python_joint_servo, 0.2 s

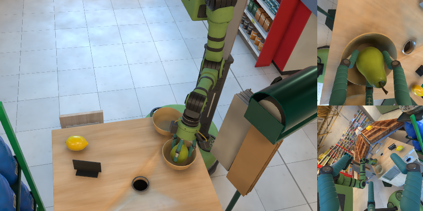R joints 39 27 -13 127 -87 75 0, 410 -11 915, 14 96 -23, 95 -20 -25, 102. L joints -8 2 57 110 9 -89 -94, 247 527 466, 20 24 -95, 61 73 31, 65. Torso joints 854. Camera 570 1143 1469, -22 -64 -74, -97 24 9
right.servo_j([0.689, 0.472, -0.220, 2.219, -1.516, 1.304, 0.004])
right.gripper.move(0.102)
left.servo_j([-0.136, 0.031, 0.993, 1.921, 0.156, -1.553, -1.640])
left.gripper.move(0.065)
torso.move(0.854)

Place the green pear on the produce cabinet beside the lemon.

right.servo_j([0.689, 0.472, -0.219, 2.220, -1.514, 1.304, 0.003])
left.servo_j([-0.130, 0.057, 1.005, 2.037, 0.170, -1.694, -1.625])
left.gripper.move(0.061)
